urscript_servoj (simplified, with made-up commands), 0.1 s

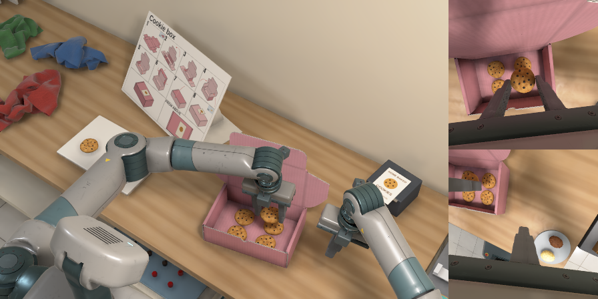R joints 69 51 -60 109 -94 95 -132, 588 -266 168, 6 21 -98, 10 -97 -20, 0. L joints 81 5 -84 81 70 -92 80, 661 -68 115, 17 1 -99, 8 -100 0, 56. Torso joints 769. Base. Camera -335 -474 1581, 58 32 -75, 46 -89 -2
right: servoj([1.1990, 0.8965, -1.0477, 1.9017, -1.6469, 1.6522, -2.2961])
right: rq_move(255)
left: servoj([1.4105, 0.0934, -1.4702, 1.4181, 1.2275, -1.5970, 1.3892])
left: rq_move(142)
set_torso([0.769])
set_base([0.000, 0.000, 0.0000])

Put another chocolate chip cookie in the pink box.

right: rq_move(254)
left: servoj([1.3855, 0.0923, -1.4841, 1.4086, 1.2057, -1.5748, 1.3857])
left: rq_move(146)
set_base([0.000, 0.000, -0.0001])
